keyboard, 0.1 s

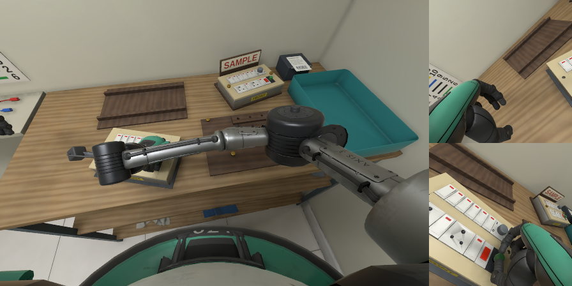R -176 460 234, 1 100 -2, 15 1 99, 4, tips 18 33 106, 19 59 109, 6 45 62, -10 42 56, -22 41 51. L -530 336 230, 1 100 1, 3 1 -100, 36, tips 15 -21 125, 24 -73 125, 7 -72 125, -10 -41 66, -22 -39 60. Base. Head -2 53. Camera 529, 0 84 55, 100 0 0

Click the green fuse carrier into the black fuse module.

R> f2 w1 x4
